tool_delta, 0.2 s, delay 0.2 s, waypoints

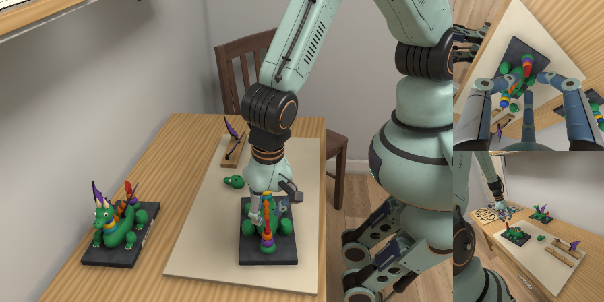R 39 535 594, -4 100 9, -100 -4 1, 32, tips 0 -24 146, 21 12 146, -21 12 147. Base. Camera 684, -4 54 84, 100 8 0

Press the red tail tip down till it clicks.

R500500507500500500499t500501500i500500500m501499500 B499500500
